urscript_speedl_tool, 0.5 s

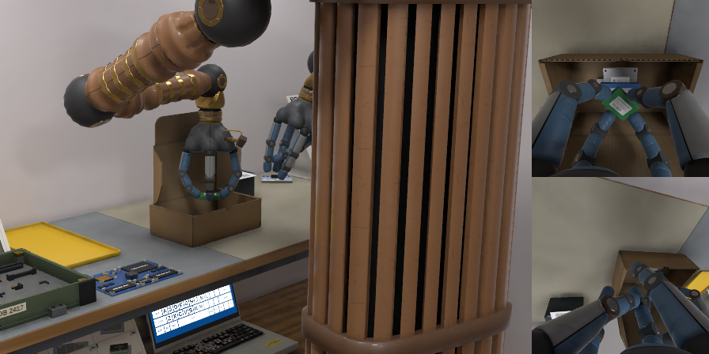R 50 448 2041, -35 94 -2, -91 -34 -22, 0, tips 0 27 160, 32 6 190, -1 36 190, -32 3 190. L -136 507 1997, -1 100 -2, 6 -2 -100, 34, tips 0 28 176, 32 0 178, 0 -25 176, -32 0 178. Base. Camera 1412, 0 23 97, 100 -1 0

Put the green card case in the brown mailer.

speedl(in_tool([0.001, 0.001, -0.001, 0.00, 0.00, 0.00]), a=5) # right
rq_move(255) # right
set_thumb([0.000, 0.000, 0.000]) # right
set_index([0.000, 0.000, 0.000]) # right
set_middle([0.000, 0.000, 0.000]) # right
set_ring([0.000, 0.000, 0.000]) # right
speedl(in_tool([-0.004, -0.007, 0.076, 0.01, 0.01, 0.00]), a=5) # left
rq_move(230) # left
set_thumb([0.000, 0.000, 0.000]) # left
set_index([0.003, 0.000, 0.002]) # left
set_middle([0.000, -0.003, 0.001]) # left
set_ring([-0.003, -0.002, 0.002]) # left
set_base([0.000, 0.000, 0.000])
